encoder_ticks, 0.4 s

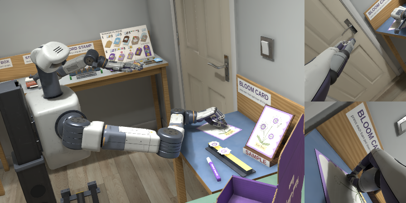R joints 72 24 -87 80 -10 -85 79, 749 -186 21, 55 -51 -66, 72 -11 68, 0, tips 15 38 124, 17 52 126, 7 45 66, -10 42 59, -21 41 54. L joints 139 90 -116 127 89 -53 18, 477 302 194, 31 -14 -94, -85 40 -34, 29, tips 55 -104 74, 27 -143 97, 4 -153 102, -17 -145 97, -40 -123 85. Torso joints 551. Base. Camera -103 -1329 757, 37 85 -38, 88 -45 -13
2863,2319,1053,2962,1940,1082,2944,0,15,38,124,17,52,126,7,45,66,-10,42,59,-21,41,54,3625,3069,728,3499,3059,1449,2249,29,55,-104,74,27,-143,97,4,-153,102,-17,-145,97,-40,-123,85,551,0,0,2048

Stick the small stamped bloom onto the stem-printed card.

2864,2319,1053,2962,1940,1082,2944,3,15,32,123,15,58,125,7,45,66,-10,42,59,-21,40,54,3626,3069,728,3499,3059,1449,2249,29,55,-105,74,27,-143,97,4,-154,102,-18,-144,97,-40,-123,85,551,0,0,2048
